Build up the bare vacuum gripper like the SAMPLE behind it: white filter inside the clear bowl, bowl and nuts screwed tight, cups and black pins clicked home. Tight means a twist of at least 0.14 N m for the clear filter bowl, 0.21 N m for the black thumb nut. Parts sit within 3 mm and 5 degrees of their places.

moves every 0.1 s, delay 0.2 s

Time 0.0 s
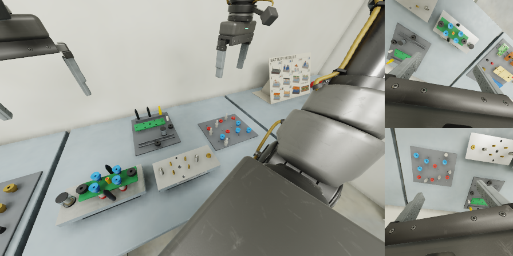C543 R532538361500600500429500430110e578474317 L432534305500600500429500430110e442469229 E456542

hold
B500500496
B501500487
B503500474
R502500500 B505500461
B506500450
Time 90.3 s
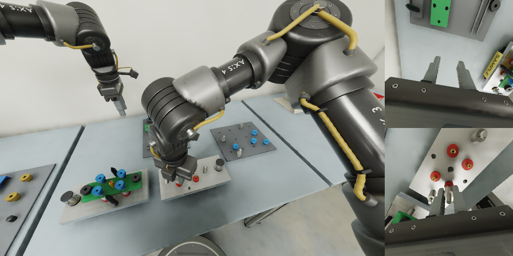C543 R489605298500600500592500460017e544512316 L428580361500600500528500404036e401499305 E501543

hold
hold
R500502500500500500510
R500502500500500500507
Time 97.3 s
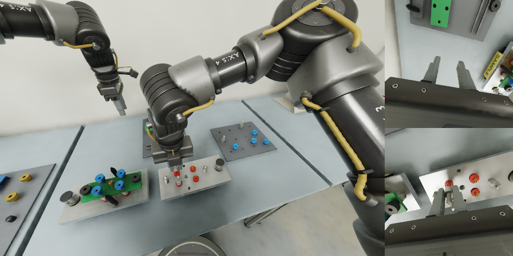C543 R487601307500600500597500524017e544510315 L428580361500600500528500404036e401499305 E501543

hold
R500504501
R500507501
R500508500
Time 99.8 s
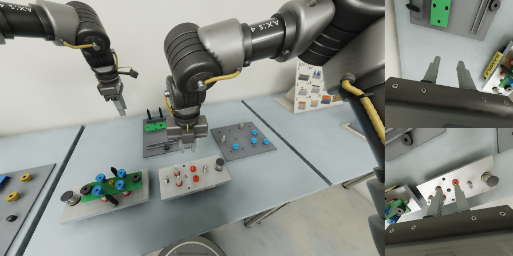C543 R501589321500600500600500505024e562504314 L428580361500600500528500404036e401499305 E501543

R539512535500517500500e529511505
R539512535501517500500
R539511535501517500500
R539512535500517499500
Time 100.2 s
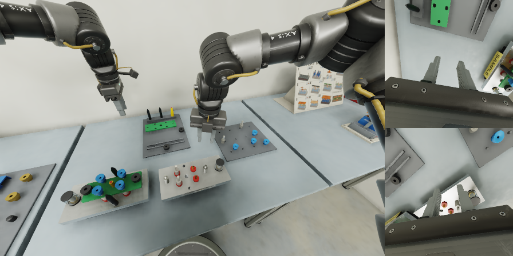C543 R517594336500600500598500480034e575508316 L428580361500600500528500404036e401499305 E501543

R537514534500517499500
R533517531501516500500
R523520521501511500500
R511521509500506500500
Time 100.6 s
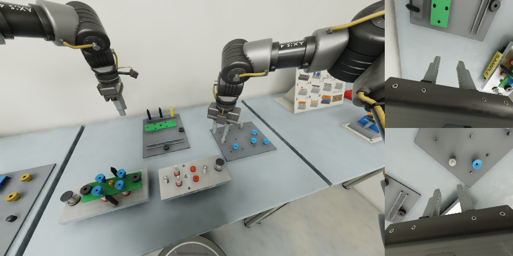C543 R533600350500600500590500456034e584514318 L428580361500600500528500404036e401499305 E501543

R503513503501503500500
hold
hold
hold
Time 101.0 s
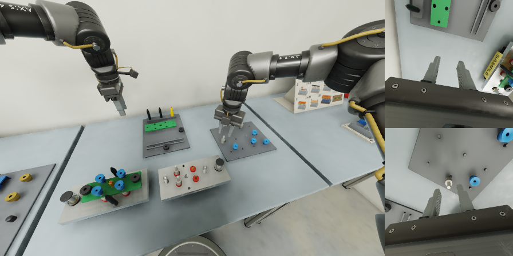C543 R538606354500600500586500449034e586518319 L428580361500600500528500404036e401499305 E501543

R500508500
R500518500
R500524500
R500525500
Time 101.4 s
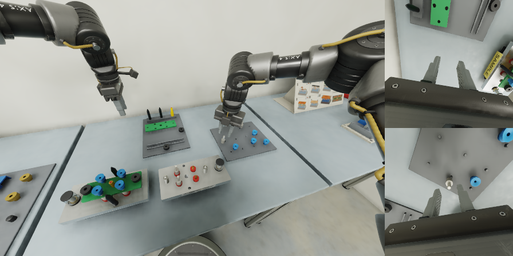C543 R538609355500600501586501449034e586521321 L428580361500600500528500404036e401499305 E501543

R500521500
R500516500
R500508499
hold
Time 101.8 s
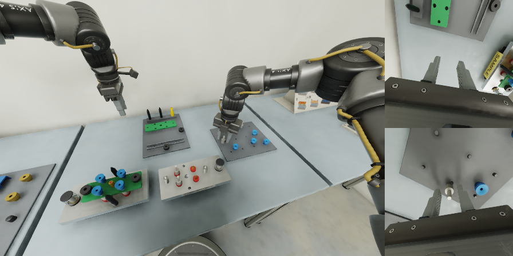C543 R538619355500600500586500449034e585527323 L428580361500600500528500404036e401499305 E501543

hold
R500500500
hold
R500500500499500500466
hold
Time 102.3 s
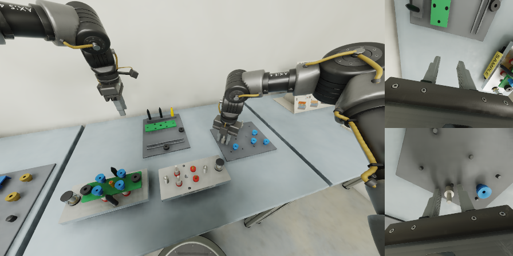C543 R538620355500600500586501449034e586527323 L428580361500600500528500404036e401499305 E501543

hold
hold
R499500500501500500500
hold
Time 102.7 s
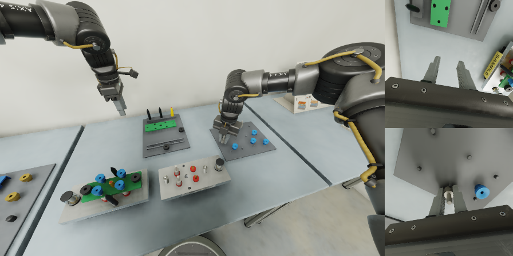C543 R538620354500600500586500449017e585527323 L428580361500600500528500404036e401499305 E501543

R499496501
R499490501e498489497
R498480498e498483495
R495472492
